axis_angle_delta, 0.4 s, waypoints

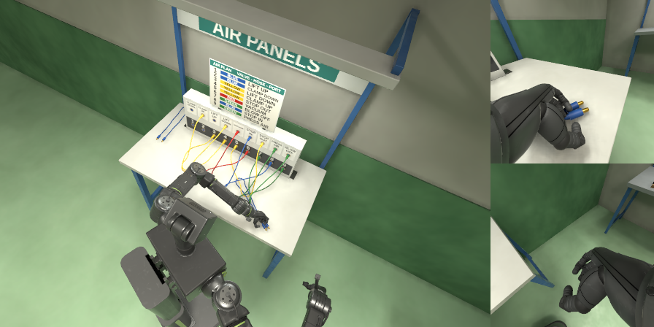R 395 -375 1051, 9 62 -78, 65 -63 -42, 14, tips 14 21 91, 14 58 91, 6 37 63, -8 34 56, -17 33 50. L 499 -14 814, -10 -55 -83, -98 22 -3, 14, tips 14 -21 91, 14 -58 92, 6 -37 62, -8 -34 55, -18 -33 50. Base. Camera -50 -299 2212, 43 39 -81, 76 -64 10

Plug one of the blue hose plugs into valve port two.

right position: 0.0 0.1 0.0; rotation: -0.99 -0.15 -0.02 0.1; gripper: 1.5; thumb: 0.0 -0.1 0.0; index: 0.0 0.1 0.0; middle: 0.0 0.0 0.0; ring: 0.0 0.0 0.0; little: 0.0 0.0 -0.1
left position: -2.1 0.5 -1.0; rotation: -0.21 -0.16 0.96 0.5; gripper: 1.4; thumb: 0.0 0.1 0.0; index: 0.0 0.0 0.0; middle: 0.0 0.0 -0.1; ring: 0.0 0.0 -0.1; little: 0.1 0.0 -0.1
base: 0.0 0.0 0.0
